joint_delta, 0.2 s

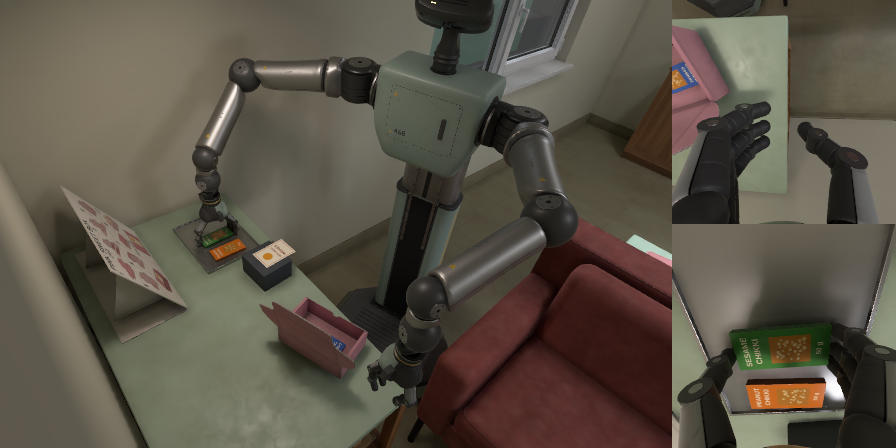R joints 85 70 -126 84 -49 2 -59, 429 -536 805, 0 0 -100, -96 26 0, 107, tips 0 -65 145, 23 59 146, 0 59 146, -23 59 146. L joints 92 29 -111 64 -68 13 16, 652 241 942, 2 -8 -100, 38 92 -7, 31, tips 0 25 145, 23 -24 146, 0 -24 146, -23 -23 147. Torso joints 817. Base. Camera 1141 348 1824, -65 -38 -65, -55 83 7

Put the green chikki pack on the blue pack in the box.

R546535515540443487496484t500512502i500493501m500494501r500494501 L500502500503500499501501t500500500i500499500m500500500r500500500 B500500500
